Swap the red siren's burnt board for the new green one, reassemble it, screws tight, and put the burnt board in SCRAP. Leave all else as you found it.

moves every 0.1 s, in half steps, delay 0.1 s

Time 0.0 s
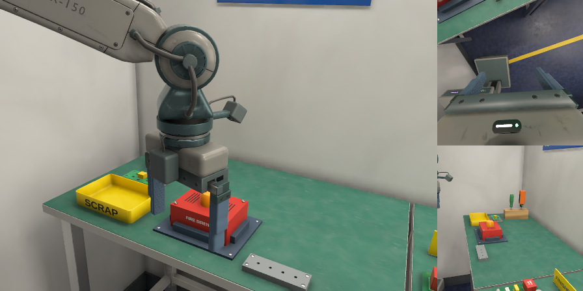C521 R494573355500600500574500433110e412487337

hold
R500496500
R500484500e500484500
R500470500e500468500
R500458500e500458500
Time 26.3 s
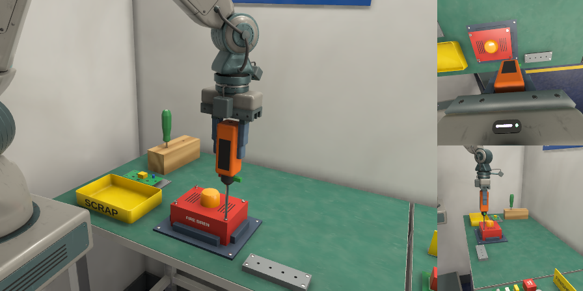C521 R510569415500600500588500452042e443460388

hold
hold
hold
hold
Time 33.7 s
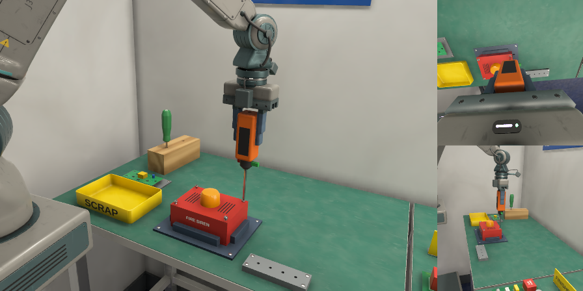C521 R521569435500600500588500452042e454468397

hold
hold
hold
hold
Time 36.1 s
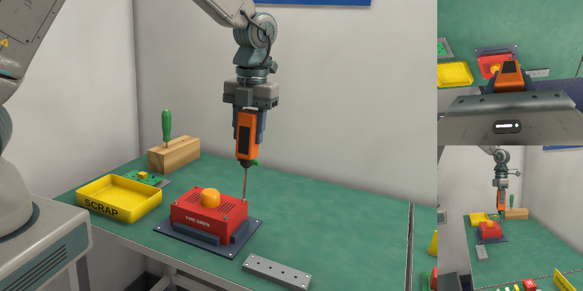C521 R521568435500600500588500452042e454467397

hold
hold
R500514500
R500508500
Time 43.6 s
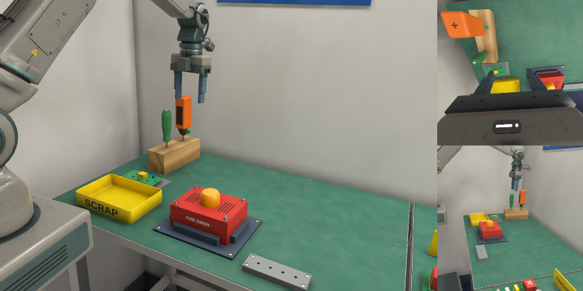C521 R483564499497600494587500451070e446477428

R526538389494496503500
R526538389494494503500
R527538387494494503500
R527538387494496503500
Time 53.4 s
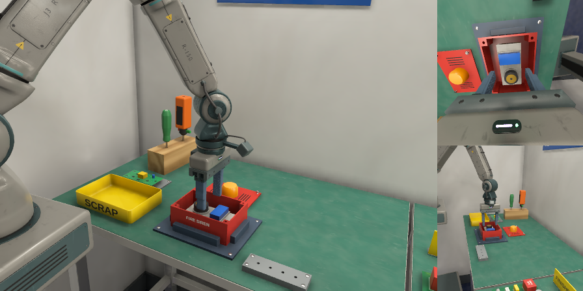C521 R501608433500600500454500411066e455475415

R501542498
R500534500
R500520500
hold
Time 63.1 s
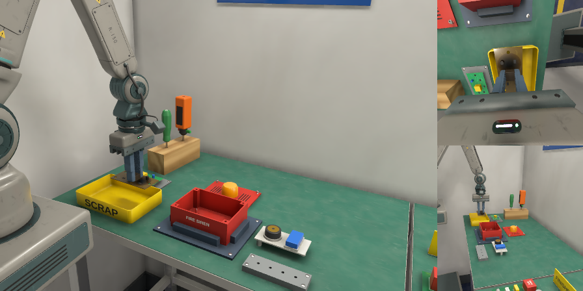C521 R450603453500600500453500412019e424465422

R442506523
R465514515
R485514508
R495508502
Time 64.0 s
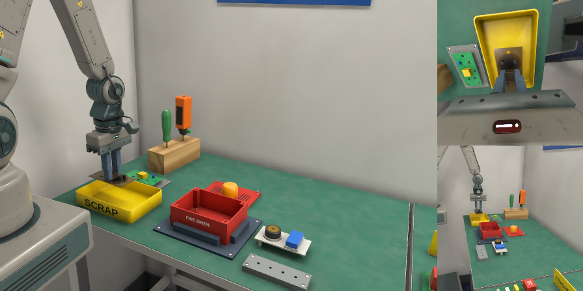C521 R436605458500600500453500412019e417466426

R517528489498502499500
R517542489
R513548493500502500500
R506550497
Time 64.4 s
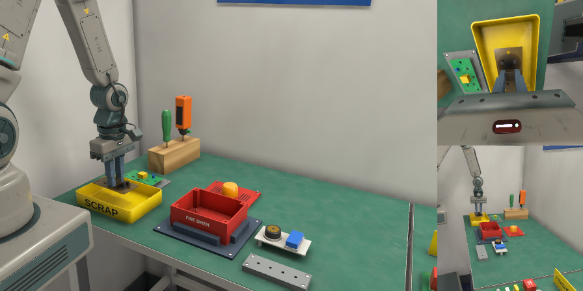C521 R439610456500600500452500412019e421469430

R503546499
R500536500
R500524500
R500510500
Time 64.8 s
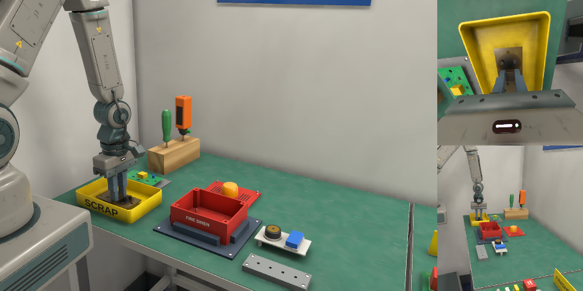C521 R439620456500600500451500413019e427476437

hold
hold
R500500500500500500521
hold
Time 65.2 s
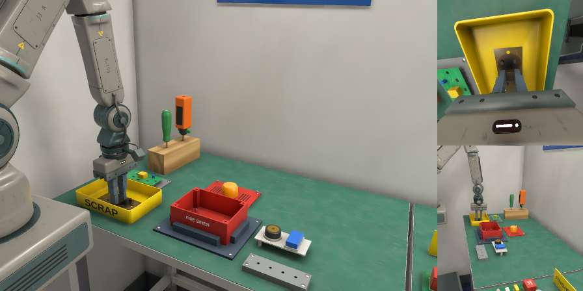C521 R439622456500600500451500413019e428477438

hold
hold
R500488500
R500468500
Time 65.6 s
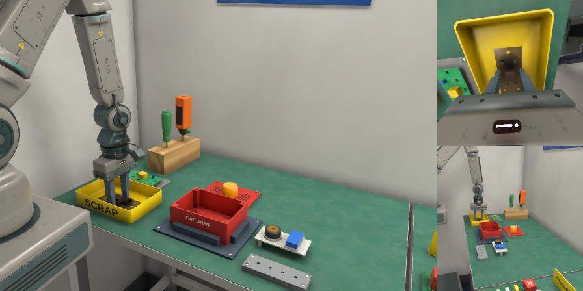C521 R439621456500600500451500413040e427476437

R500444504
R501424512
R503426536500498500500
R509446571500496500500
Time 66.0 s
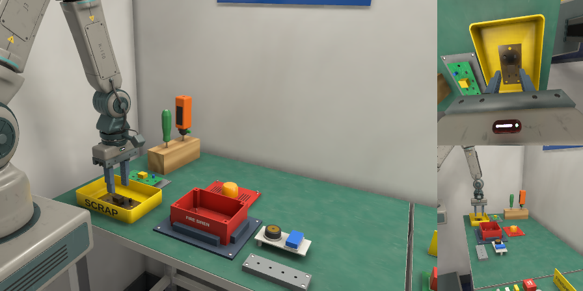C521 R439611457500600500451500413040e421470430

R514466601500496500500
R516476613500494500500
R514482605500494500500e501526539
R510490587500496500500e503526536
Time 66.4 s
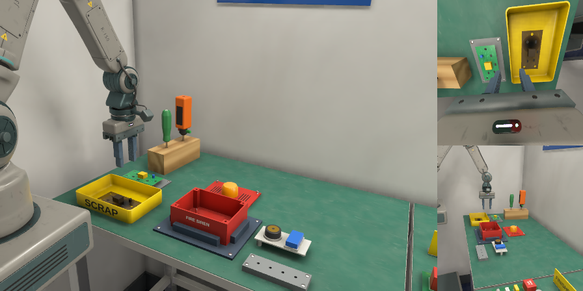C521 R442601476500600500454500411040e416470432

R508500561e504524530
R503514536501498498500
R503518515
hold
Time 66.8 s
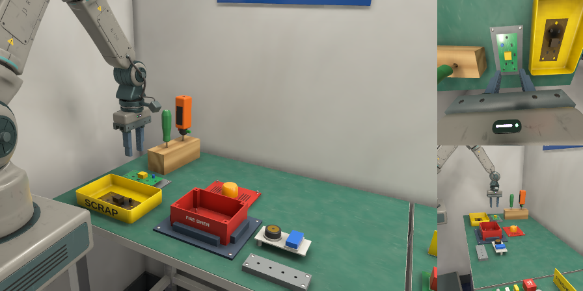C521 R443602490500600500456500410040e417476439

R500502500
hold
hold
hold
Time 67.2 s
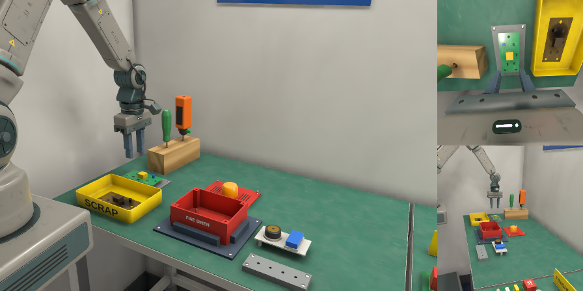C521 R443603491501600500456500410040e417476440

R509510496500500500496
R518522492500502500500
R525536488499504502500
R525546488500506500500
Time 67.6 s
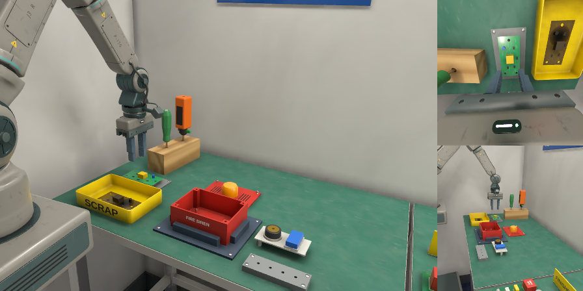C521 R446606490500600500456500410036e418478441

R518548492
R509544496
R504538497502500501500
R501532498
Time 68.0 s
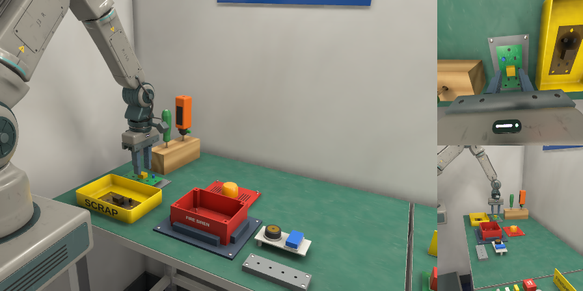C521 R449616488500600500454500411036e423483446

hold
R499504502
hold
R500500500
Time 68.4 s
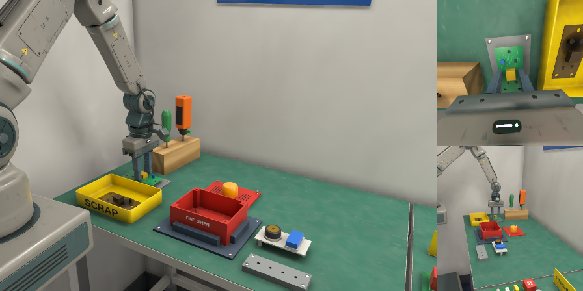C521 R449619488500600500454500411036e424486448

R500500500500500500464
hold
hold
hold
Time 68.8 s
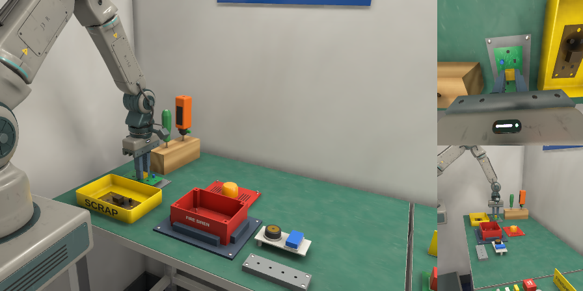C521 R449619488500600500454500411019e424486448

R501496498
R501478498
R501458498
R499440497
R502432496
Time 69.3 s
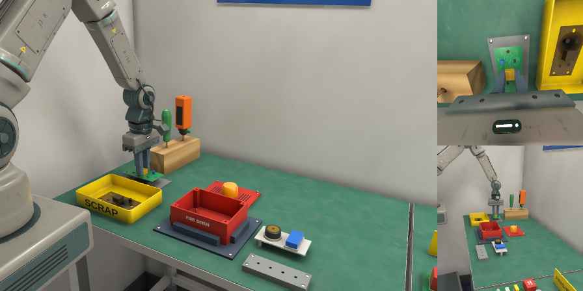C521 R449613488500600501454500411019e422481444

R513434484
R529444468
R549464443
R567484423
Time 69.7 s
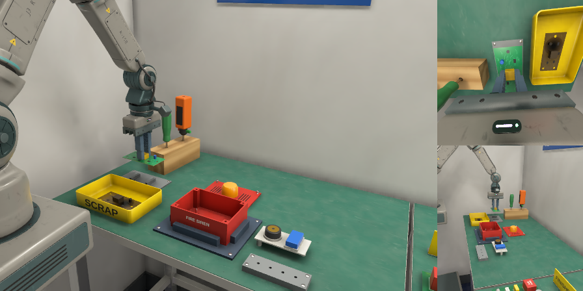C521 R452601485500600501454501411019e421474437

R578494410
R583498406
R581500405498500499500
R581500405
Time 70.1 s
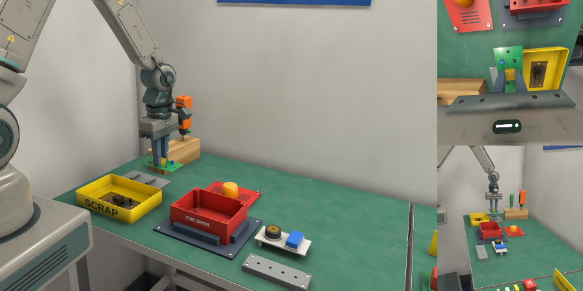C521 R468599467500600501454500411019e430470428

R583498406
R582498408
R573500415
R561498429
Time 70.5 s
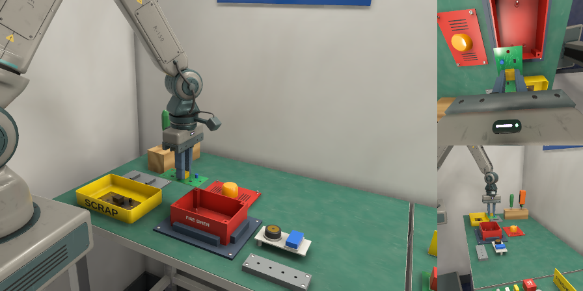C521 R486599447500600500454500411019e440469419

R543498450
R525500470
R511512488
R505522496
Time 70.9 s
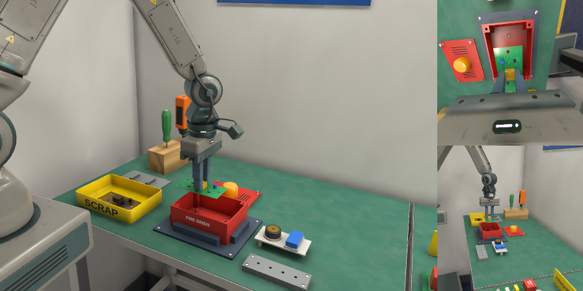C521 R496598435500600500454500411019e446470415

R500516500
hold
hold
R500500500
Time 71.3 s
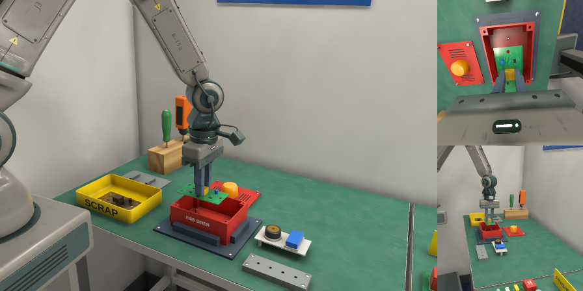C521 R496601435500600500454500411019e448471416

hold
hold
hold
R512510495
